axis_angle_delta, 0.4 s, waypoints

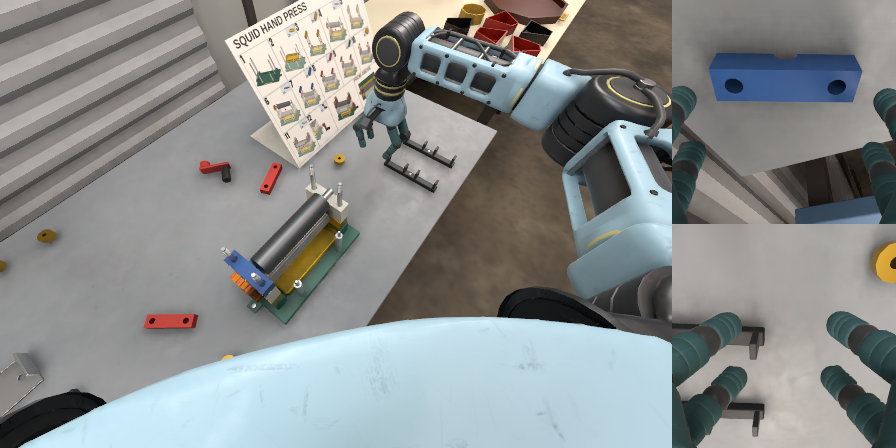R 544 -207 82, 0 0 -100, 73 69 0, 47, tips 18 -31 131, 19 32 131, -19 31 131, -19 -31 131. L 330 743 48, -7 24 -97, -96 -28 0, 99, tips 18 58 132, 19 -57 132, -19 -58 132, -19 58 132. Base. Camera 116 -12 534, 46 -10 -88, -21 -98 0

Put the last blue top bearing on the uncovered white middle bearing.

right position: 0.0 0.0 0.0; rotation: 0.52 -0.85 0.02 0.1; gripper: 4.7; thumb: 0.0 -0.1 0.0; index: 0.0 0.0 0.0; middle: 0.0 0.0 0.0; ring: 0.0 0.0 0.0
left position: -0.1 0.2 -2.6; rotation: 0.14 -0.02 -0.99 0.4; gripper: 10.2; thumb: 0.0 0.1 0.0; index: 0.0 -0.2 -0.1; middle: 0.0 -0.1 -0.1; ring: 0.0 0.1 0.0
base: 0.0 0.0 0.0
